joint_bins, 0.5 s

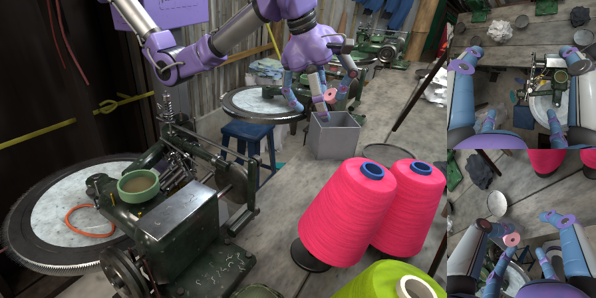R joints 39 -1 86 67 -135 -138, 723 -177 1005, 30 29 -91, -90 -22 -37, 78, tips 0 -33 178, 65 0 185, 0 65 185, -32 5 177. L joints 24 116 135 -112 87 -28, 473 417 1282, 54 20 -82, 62 -75 23, 195, tips 0 110 179, 110 0 179, 0 -110 179, -110 0 179. Camera 895 -852 1260, -50 70 -52, 82 57 -3

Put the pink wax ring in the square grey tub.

145 91 69 91 145 97 82 128 128 128 128 128 128 128 128 128 128 128 128 128 128 128 128 128 128 255 128 128 128 128 128 128 128 128 128 128 128 128
